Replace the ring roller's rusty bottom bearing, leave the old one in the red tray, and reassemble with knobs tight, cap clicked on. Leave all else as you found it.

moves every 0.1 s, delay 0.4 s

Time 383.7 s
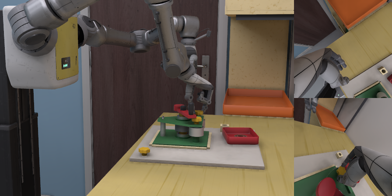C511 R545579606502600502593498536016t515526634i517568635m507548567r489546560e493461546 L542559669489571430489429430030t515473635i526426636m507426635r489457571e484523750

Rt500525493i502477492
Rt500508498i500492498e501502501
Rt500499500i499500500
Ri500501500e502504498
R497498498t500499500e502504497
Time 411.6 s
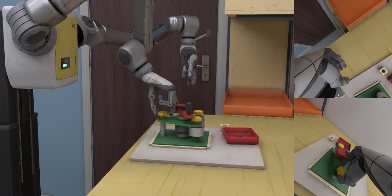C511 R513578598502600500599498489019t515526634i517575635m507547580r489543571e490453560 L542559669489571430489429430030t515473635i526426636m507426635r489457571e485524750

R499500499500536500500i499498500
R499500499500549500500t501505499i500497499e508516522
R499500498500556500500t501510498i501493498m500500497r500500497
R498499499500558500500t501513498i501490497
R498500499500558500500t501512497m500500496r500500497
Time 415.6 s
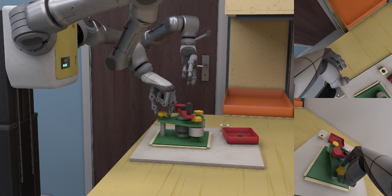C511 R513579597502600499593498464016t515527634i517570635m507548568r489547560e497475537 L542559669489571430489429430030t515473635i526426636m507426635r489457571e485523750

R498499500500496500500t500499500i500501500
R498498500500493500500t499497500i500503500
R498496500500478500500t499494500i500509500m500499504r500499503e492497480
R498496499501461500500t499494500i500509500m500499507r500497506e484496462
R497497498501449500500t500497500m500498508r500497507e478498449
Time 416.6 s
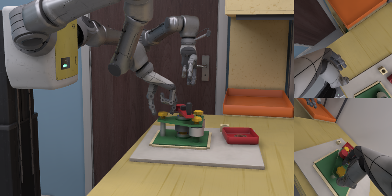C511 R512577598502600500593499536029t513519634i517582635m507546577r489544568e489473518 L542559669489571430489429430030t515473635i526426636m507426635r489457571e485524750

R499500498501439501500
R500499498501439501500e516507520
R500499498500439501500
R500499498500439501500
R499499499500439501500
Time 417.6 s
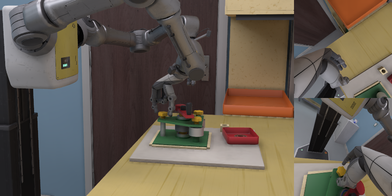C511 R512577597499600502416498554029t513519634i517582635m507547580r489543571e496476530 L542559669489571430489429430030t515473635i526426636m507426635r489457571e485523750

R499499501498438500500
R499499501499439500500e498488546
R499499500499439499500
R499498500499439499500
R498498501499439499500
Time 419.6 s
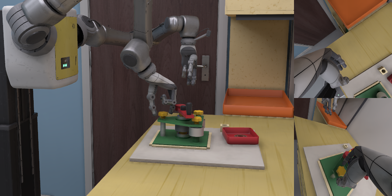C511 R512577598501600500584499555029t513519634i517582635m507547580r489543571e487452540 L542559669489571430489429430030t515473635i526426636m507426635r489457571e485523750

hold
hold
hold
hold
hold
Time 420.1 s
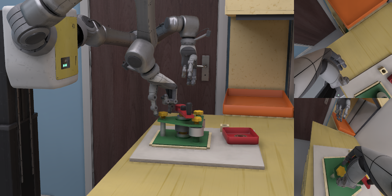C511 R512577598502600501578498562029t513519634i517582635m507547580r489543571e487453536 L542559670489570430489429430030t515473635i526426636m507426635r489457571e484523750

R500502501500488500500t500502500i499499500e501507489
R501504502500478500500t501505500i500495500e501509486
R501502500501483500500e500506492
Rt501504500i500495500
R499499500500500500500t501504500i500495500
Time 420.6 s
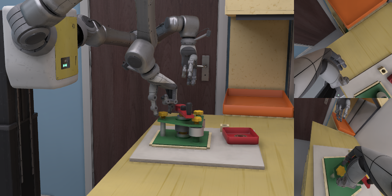C511 R512578598502600501574498567029t513520634i516582635m507547580r489543571e487454534 L542559669489570430489429430030t515473635i526426636m507426635r489457571e485523750

Ri500495500
Rt501504500i500495500
Rt500499500i500495500
Ri500495500
R499499499500503500500i500495500
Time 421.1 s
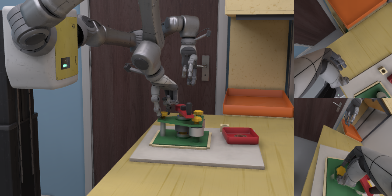C511 R512579598501600502564498577019t514525634i517574635m507547580r489543571e487455533 L542559669489571430489429430030t515473635i526426636m507426635r489457571e485524750

R499499500500518500500t501503499i500498499
R499500500500536500500t501508499i501494498m500500499r500500499
R499500499500549500500t501512498i501491497m500500496r500500497
R499500498500555500500t501513497i501490497e518521523
R499499499500558500500t501512497m500500496r500500497
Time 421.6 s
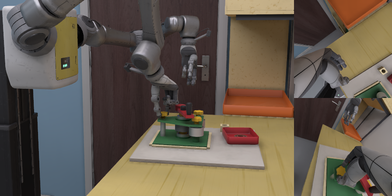C511 R513578598501600501572498570018t514524634i517569636m507547580r489543571e487456533 L542559669489571430489429430030t515473635i526426636m507426635r489457571e485524750

R499499500499559499500t501512498i501489497m500500497r500500497e519519540
R499500500499559499500t501512498m500500497r500500497
R498499500499558500500t501512498m500500497r500500497e513521534
R498499499500558500500t501512497m500500497r500501497
R499500499500559500500t501511498i502489497m500500497r500501497
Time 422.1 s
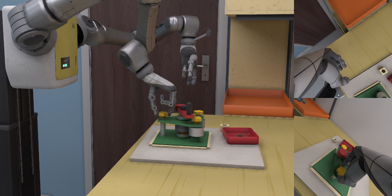C511 R513579598502600500598498480016t515526634i517569635m507547575r489544567e495466544 L542559669489571430489429430030t515473635i526426636m507426635r489457571e485523750

R499500500500559500500t501511498m500500497r500501497
R499500500500559500500t500511498m500501497r500501498
R499500500500559500500t500510498e506525499
R499500500500559500500t500510498m500501498r500502499
R499500500500559500500t500510498m500501499
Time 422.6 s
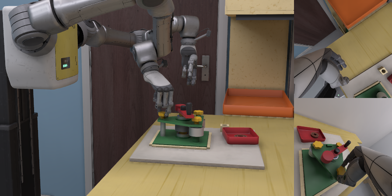C511 R513579597501600498532498405015t515527634i517570635m507547570r489545562e501478556 L542559669489571430489429430030t515473635i526426636m507426635r489457571e485524750

R499500500501559500500t500510498
R499500500501558500500t500509498
R499500500501558500500t500509498
R499500500501559500500t500509498
R499500500501559500500t500509498
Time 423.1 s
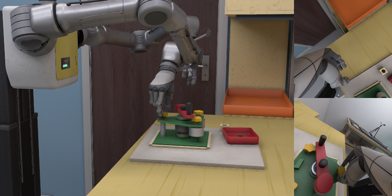C511 R512579597499600498433498426016t515528634i517570635m507549568r489547560e503491550 L542559669489571430489429430030t515473635i526426636m507426635r489457571e485524750

R499500500501558500500t500510498
R500500500501558499500t500510498
R500500500501558499500t500510498
R500500500501559499500t500510498
R500500499501559500500t500510498
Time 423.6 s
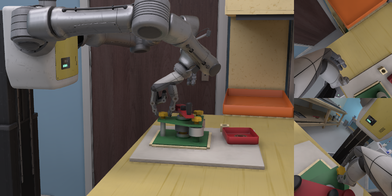C511 R512579598498600500402498521016t515527634i517570635m507549568r489547560e499498529 L542559669489571430489429430030t515473635i526426636m507426635r489457571e485524750

R500500499501558499500t500510498
R500500500501558499500t500510498e481463481
R499500500501558499500t500510498
R498500502501558499500t500511497
R498499503501557499500t500511497e509419569
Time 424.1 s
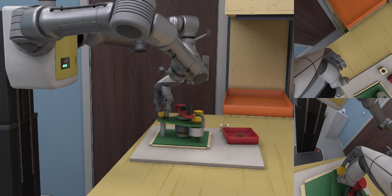C511 R512579598499600500470499595016t515527634i517570635m507549568r489547560e488494506 L542559669489571430489429430030t515473635i526426636m507426635r489457571e484524750

R499498501501552498500t500513497e509442568
R500499497498545498500t501515497i501494498e507472548
R499500496498527498500t501515497
R498500496t501515497i501493498
Rt500513498i501491498
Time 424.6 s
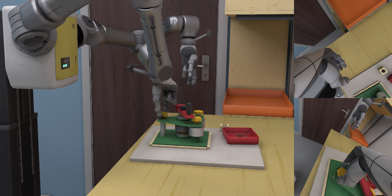C511 R513579599500600504566498575018t514524634i517566635m507549568r489547560e487461525 L542559669489571430489429430030t515473635i526426636m507426635r489457571e485523750

R499500498499500499500t500512497i501490497
Rt500511498i501489497
Rt500511497
Rt500509498i501492498
R499500499500499500500t500503499i500498499
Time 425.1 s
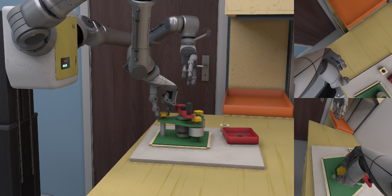C511 R512579598502600502582498558016t515527634i517569635m507549568r489547560e488458532 L542559669489571430489429430030t515473635i526426636m507426635r489457571e485524750

R499500499500498500500t500499500i500501500e501506492
R499499499500498500500e500508489
R499499498500497500500i500501500e499507489
R499498499500496500500t500499500i500501500e499506490
R498497499500493500500t499497500i500503500e498507485
R498496499501479500500t499493500i500509500m500499504r500499503
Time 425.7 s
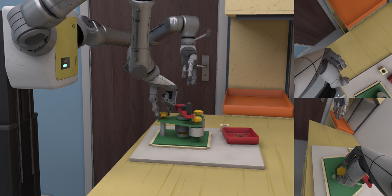C511 R512579598502600501581498559018t514525634i517570635m507549568r489547560e488459531 L542559669489571430489429430030t515473635i526426636m507426635r489457571e485524750

R497495500501462500500i500510500m500498507r500499505
R498497498501449500500t500497500m500498508r500499506
R499499497500443500500m500500507r500499506
R500500495500440500500m500500505r500499505
R500499497500440500500m500500504r500498504
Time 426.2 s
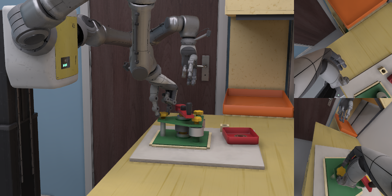C511 R512578599501600502565498576026t514520634i517577635m507548570r489546562e486465518 L542559669489570430489429430030t515473635i526426636m507426635r489457571e485523750

R499499499500440501500
R499499500500440501500i499500500
R499499500500439501500
R500499500500440500500
R500499501499440500500
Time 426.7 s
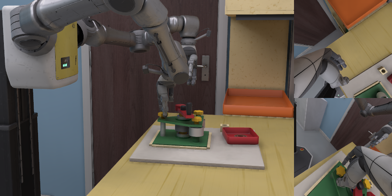C511 R512578597500600502469498595029t513519634i517582635m507547580r489544570e489485511 L542559669489571430489429430030t515473635i526426636m507426635r489457571e484523750

R499499501498439500500
R499499501498439500500
R499499500499440500500e510491553
R499498500499440500500
R498498500498439499500
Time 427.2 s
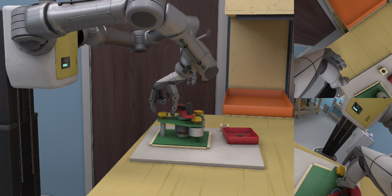C511 R513578597499600502402498518029t513519634i516582635m507547580r489543571e500490534 L542559669489571430489429430030t515473635i526426636m507426635r489457571e484523750

R498499500498439499500
R499499500499441499500
R499499501499446499500e495478520
R499499500499454499500
R498499500499472500500
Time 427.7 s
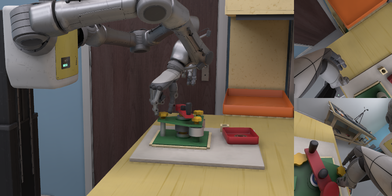C511 R513578598498600499438499421029t513519634i516582635m507547580r489543571e502483555 L542559669489571430489429430030t515473635i526426636m507426635r489457571e485523750

R499498500500489500500
R499499500
hold
hold
hold
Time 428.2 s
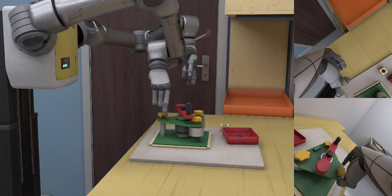C511 R513577598500600498509498400029t513519634i516582635m507547580r489543571e500475560 L542559669489571430489429430030t515473635i526426636m507426635r489457571e485524750

hold
R498499499
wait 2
R499499500
hold
R498500499500499500500t500503500i500497500
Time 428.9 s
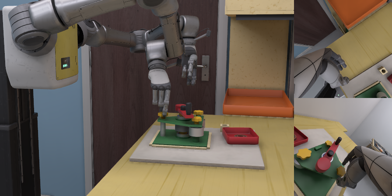C511 R513577598500600498509498400029t513519634i516582635m507547580r489543571e500475560 L542559669489571430489429430030t515473635i526426636m507426635r489457571e485524750

R498503497500497500500t501505500i501495500
R498504497500496499500
R498502498500498499500t501504500i500496500
R498499499500500500500t501503500i500496500
R499499499t501503500i500496500
Rt501504500i500496500
Ri500496500
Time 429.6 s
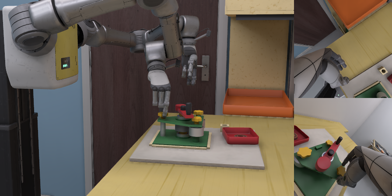C511 R512579598500600498513498401023t514523634i517578635m507547580r489543571e500475560 L542559669489571430489429430030t515473635i526426636m507426635r489457571e485524750

R498499499500510500500t500501500i500496500
R498499499500528500500i500499500
R499500499500544500500t501512497i501489497m500500498r500500499
R499500499500553500500t502524493i503478493m500500496r500500497
R498500499500556500500t503531489i504471488e504522481
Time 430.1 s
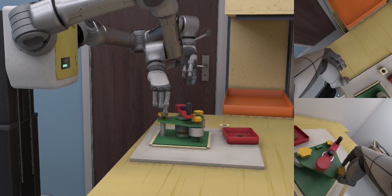C511 R512579598500600498512498401016t515527634i517572635m507547580r489543571e500476560 L542559669489571430489429430030t515473635i526426636m507426635r489457571e485524750

R498500499501557500500t503530490m500500496r500500497
R498499499501558500500t503531489i505471488m500500497r500500497
R498499499501558500500t503531489m500500497r500500497
R498500499500555500500t503531489i505472489m500500497r500500497e494511461
R498500498500549500500t503531489m500500497r500501497
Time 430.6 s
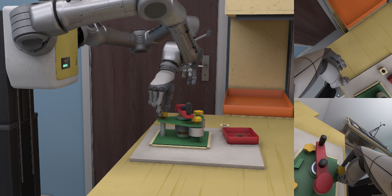C511 R512579598499600498433498426013t515529634i516570635m507547576r489543568e502486552 L542559669489571430489429430030t515473635i526426636m507426635r489457571e485523750

R498500498501543500500t503531489m500500497r500501497
R498499498501539500500t504531489m500500497
R497499499501537500500t504532489m500501497r500501498
R497500499501535500500t504531489
R497500499501527499500t504532489m500502499r500501499
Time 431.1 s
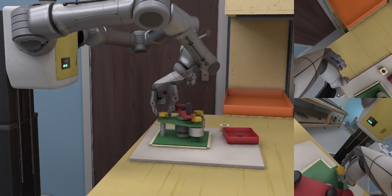C511 R512579598498600499401498513013t515529634i518569635m507547571r489544563e500491532 L542559669489571430489429430030t515473635i526426636m507426635r489457571e485524750

R497499499501514499500t504531489r499502499
Rt504532489
Rt504532488
Rt504532488
R497500499500507500500t504532489
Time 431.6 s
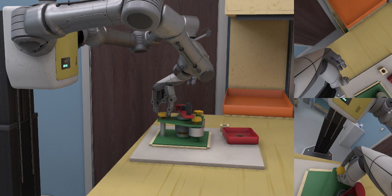C511 R512579598499600501424498565014t515528634i518569635m507548568r489546561e494491519 L542559669489571430489429430030t515473635i526426636m507426635r489457571e484524750

R497500499500520500500t504531489
R497500499501529500500t504531489
R497500499501533499500t504532488i503473489e486493478
R497500499500527500500t505532488
R497499499500514500500t505532488
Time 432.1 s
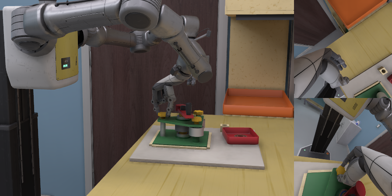C511 R512579598498600501430498572015t515528634i518569635m507549568r488547560e493490516 L542559669489571430489429430030t515473635i526426636m507426635r489457571e485524750

Rt505532489
R498500500501501499500t505532489
Rt505532489
Rt505532489i505474490
R498500499500508500500t505532489
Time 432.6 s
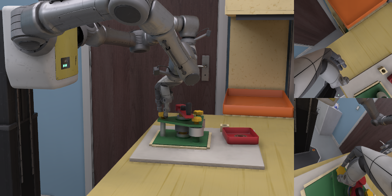C511 R512579598499600501464498593015t515528634i516569635m507549568r488547560e489487510 L542559669489571430489429430030t515473635i526426636m507426635r489457571e484524750

R498500500500522500500t505532488
R497500500500531500500t505533488i501473489
R496499499501534500500t505532489
R496499499501527500500
R496500500500515499500
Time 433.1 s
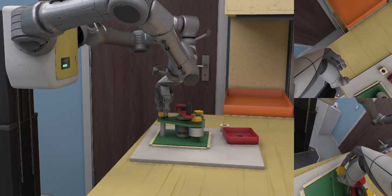C511 R512579598499600502471498596015t515528634i521569635m507549568r488547560e487485508 L542559669489571430489429430030t515473635i526426636m507426635r489457571e484523750

hold
R496499500500502500500
hold
Rt507533488
Rt504517496i499485495
